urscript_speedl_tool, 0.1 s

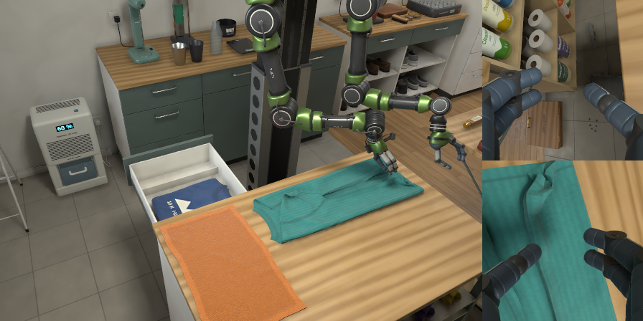R 620 1006 1234, 50 80 -34, 18 -48 -86, 40, tips 0 -29 146, 12 28 147, -12 28 147. L 885 972 1246, 59 71 -38, -80 50 -33, 40, tips 0 29 145, 12 -28 147, -12 -28 147. Base. Camera 1901, 1 62 78, 100 -2 0

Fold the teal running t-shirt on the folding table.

speedl(in_tool([0.022, -0.056, 0.000, 0.18, -0.27, 0.44]), a=5) # right
rq_move(174) # right
set_thumb([0.000, 0.011, 0.000]) # right
set_index([0.000, 0.000, 0.000]) # right
set_middle([0.000, 0.000, 0.000]) # right
speedl(in_tool([-0.050, -0.001, 0.009, -0.12, -0.39, -0.55]), a=5) # left
rq_move(175) # left
set_thumb([0.000, 0.000, 0.000]) # left
set_index([0.000, 0.000, 0.000]) # left
set_middle([0.000, 0.000, 0.000]) # left
set_base([0.000, 0.000, 0.00])
